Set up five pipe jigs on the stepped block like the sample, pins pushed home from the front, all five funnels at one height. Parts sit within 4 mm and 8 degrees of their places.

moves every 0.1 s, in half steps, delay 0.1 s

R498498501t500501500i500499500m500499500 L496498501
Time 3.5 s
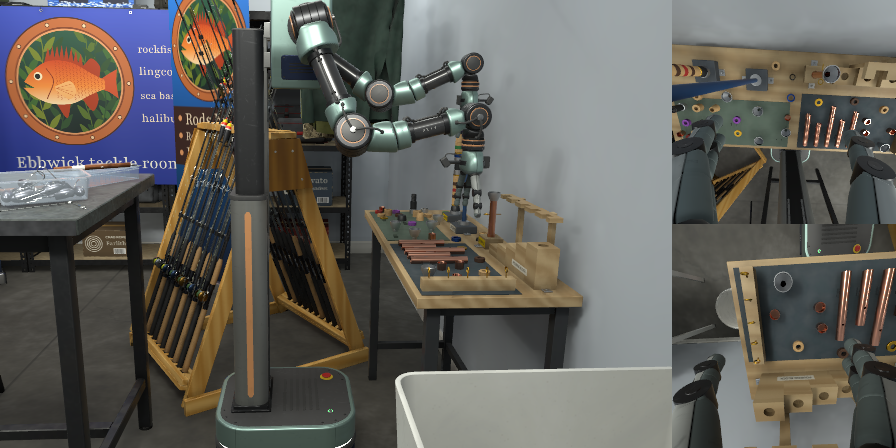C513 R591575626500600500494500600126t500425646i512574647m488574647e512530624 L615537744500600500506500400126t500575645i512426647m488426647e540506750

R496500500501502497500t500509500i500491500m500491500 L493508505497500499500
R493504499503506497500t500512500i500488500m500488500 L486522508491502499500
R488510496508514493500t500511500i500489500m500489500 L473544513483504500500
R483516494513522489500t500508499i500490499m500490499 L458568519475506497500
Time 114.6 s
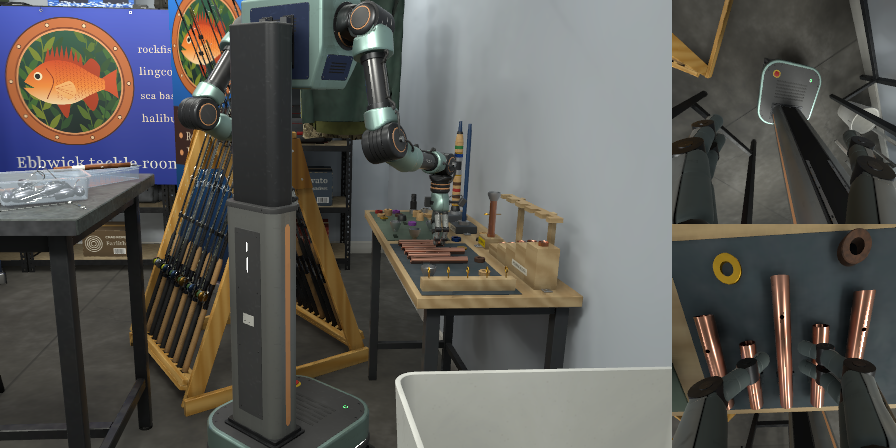C513 R584614689500600500506500400031t500475645i512523647m488524647e534535630 L455598738509597480584481449126t500575645i512426647m488426647e400520691

hold
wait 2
R499500498
hold
R499500498
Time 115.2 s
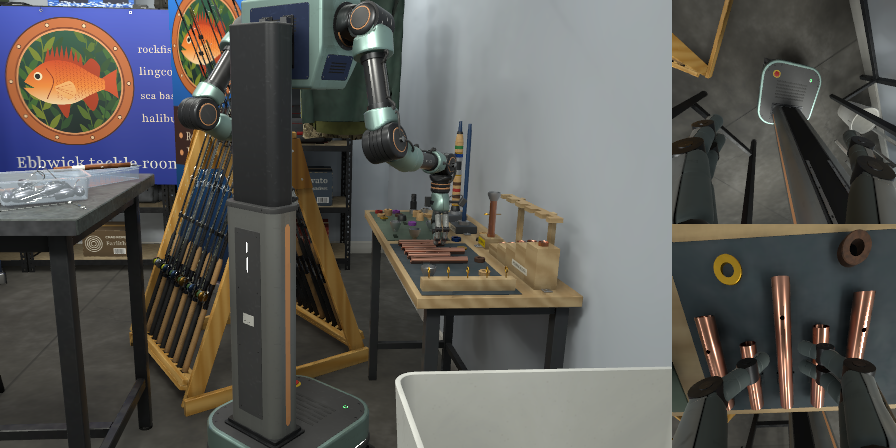C513 R584614689500600500506500400031t500475645i512523647m488524647e534535630 L455598738509597480584481449126t500575645i512426647m488426647e400520691

hold
hold
R499508498
R499520498
R500532500
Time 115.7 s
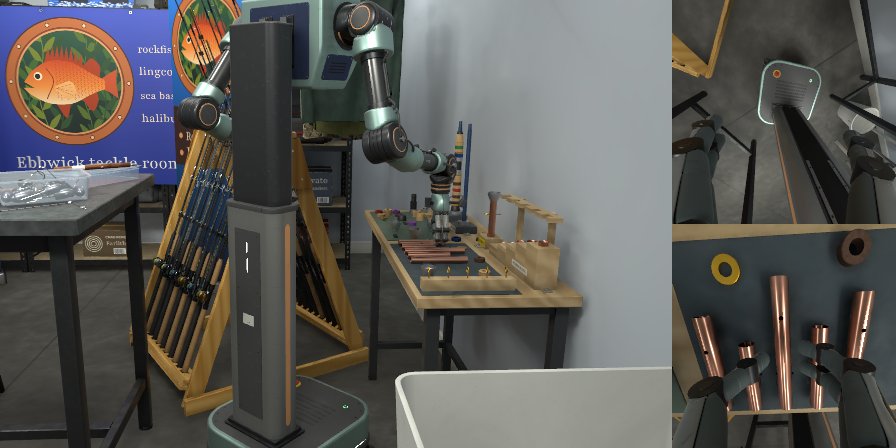C513 R584615689500600500506500400031t500475645i512523647m488524647e534535630 L455598738509597480584481449126t500575645i512426647m488426647e400520691

R500536500
R497526499
R500514500
R500506500
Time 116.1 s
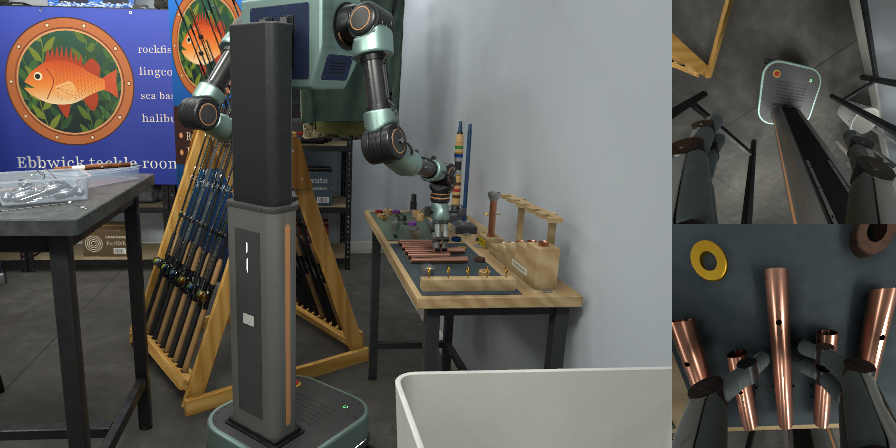C513 R584621689500600500506500400031t500475645i512523647m488524646e534536633 L455598738509597480584481449126t500575645i512426647m488426647e400520691

hold
hold
Rt500503500i500496500m500496500
Rt500504500i500495500
Rt500504500i500495500m500496500
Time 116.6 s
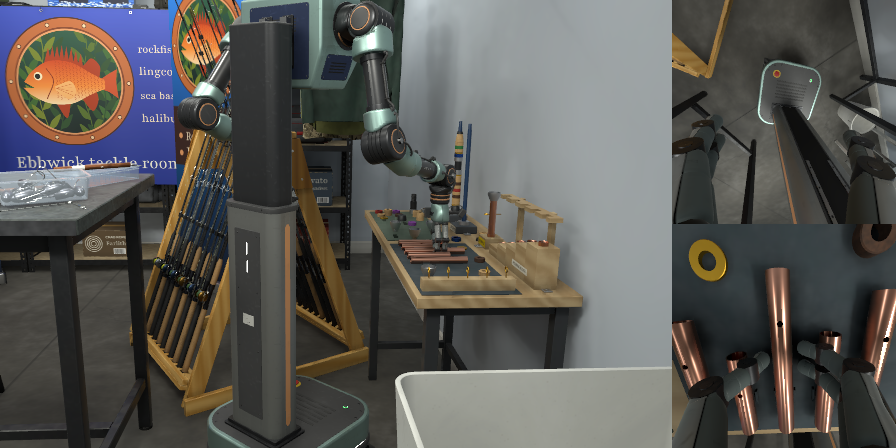C513 R584622689500600500506500400028t500476645i512522647m488522646e534536634 L455598738509597480584481449126t500575645i512426647m488426647e400520691

Rt500504500i500495500m500496500
Rt500504500i500495500m500496500
Rt500499500i500495500m500496500
Ri500495500m500496500
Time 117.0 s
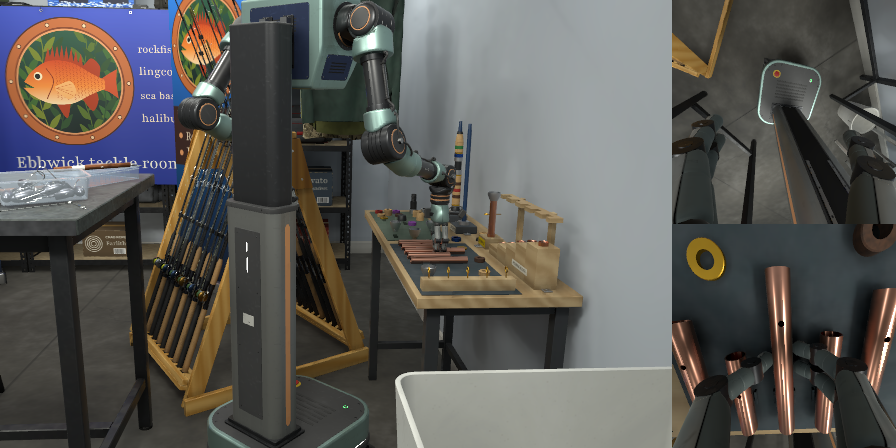C513 R584622689500600500506500400020t500480645i512516647m488517646e534536634 L455598738509597480584481449126t500575645i512426647m488426647e400520691

Ri500500499m500495500
hold
Rm500495500
Rt500507498i500494499m500497499
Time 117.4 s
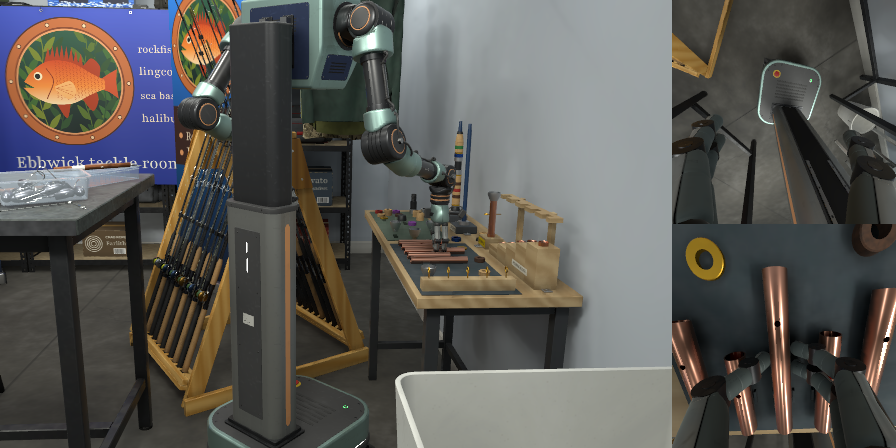C513 R584622688500600500506500400020t500477646i512515646m488514647e534536633 L455598738509597480584481449126t500575645i512426647m488426647e400520691

Rt500513495i500489497m500493496
Rt500518493i500485495m500488494
R500492500i500487495
R500484500t500516494
